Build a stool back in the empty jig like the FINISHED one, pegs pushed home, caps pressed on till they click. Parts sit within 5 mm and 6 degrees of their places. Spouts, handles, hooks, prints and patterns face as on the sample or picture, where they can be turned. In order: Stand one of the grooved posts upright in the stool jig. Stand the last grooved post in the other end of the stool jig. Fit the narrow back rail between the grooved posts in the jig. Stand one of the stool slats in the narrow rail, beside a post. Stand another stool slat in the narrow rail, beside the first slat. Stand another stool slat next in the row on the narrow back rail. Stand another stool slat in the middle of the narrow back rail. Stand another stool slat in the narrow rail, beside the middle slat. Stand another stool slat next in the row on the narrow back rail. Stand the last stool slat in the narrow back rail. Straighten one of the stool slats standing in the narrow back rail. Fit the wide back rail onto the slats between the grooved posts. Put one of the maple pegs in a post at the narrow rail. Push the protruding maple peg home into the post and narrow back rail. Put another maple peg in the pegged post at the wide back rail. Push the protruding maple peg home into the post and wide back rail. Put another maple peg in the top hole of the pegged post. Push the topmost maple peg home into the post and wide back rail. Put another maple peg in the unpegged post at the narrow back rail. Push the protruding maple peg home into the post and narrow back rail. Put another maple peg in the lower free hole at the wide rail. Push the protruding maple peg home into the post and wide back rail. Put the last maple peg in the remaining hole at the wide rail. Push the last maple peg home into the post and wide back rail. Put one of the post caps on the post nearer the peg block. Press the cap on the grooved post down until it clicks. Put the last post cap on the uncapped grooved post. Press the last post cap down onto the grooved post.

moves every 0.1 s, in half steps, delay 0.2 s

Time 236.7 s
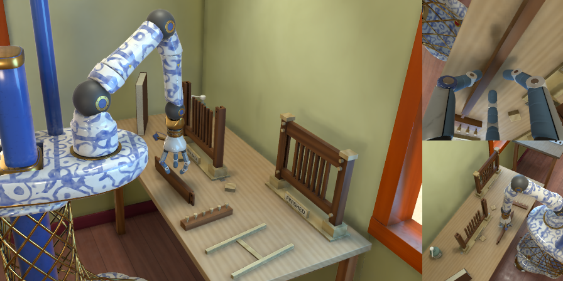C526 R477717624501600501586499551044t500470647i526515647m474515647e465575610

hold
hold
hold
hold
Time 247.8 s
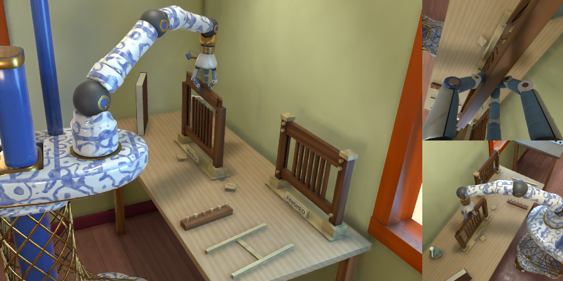C526 R503653682496600500589504545012t500479646i506509641m494509642e459576616

R499524502
R499522502t500523488
R498516499
R498510499
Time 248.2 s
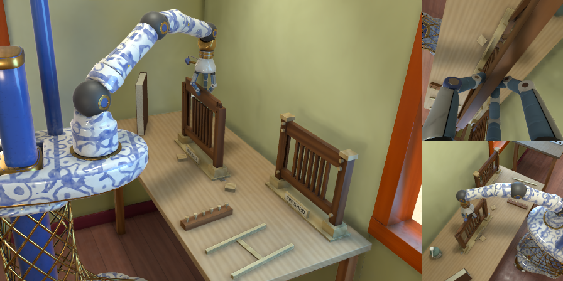C526 R503658682497600498589504545012t500479646i506509641m494509641e459578618

R500508500
R500512500
R500514500
R500512500
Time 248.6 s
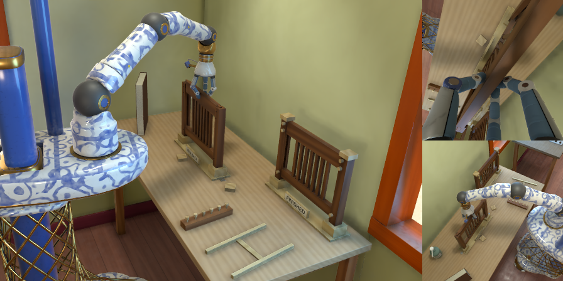C526 R503661682497600498589504545012t500479646i506509641m494509641e459579619

R500508500
hold
hold
hold
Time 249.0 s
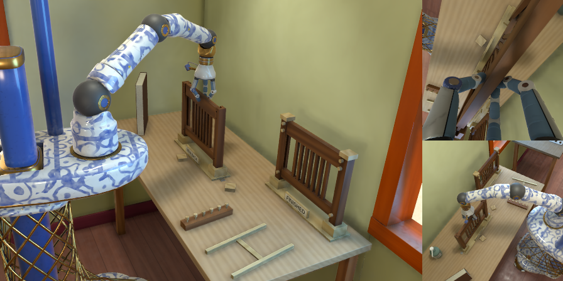C526 R503664682497600498589504545012t500479646i506509641m494509641e459580619

hold
R498496499
R498496499502498501500
hold
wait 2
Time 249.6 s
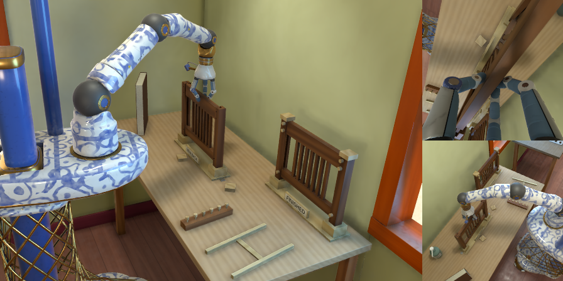C526 R503664682496600499589504545012t500479646i505509641m494509641e459580619

hold
hold
R500498500502500501500
R500498500504498502500
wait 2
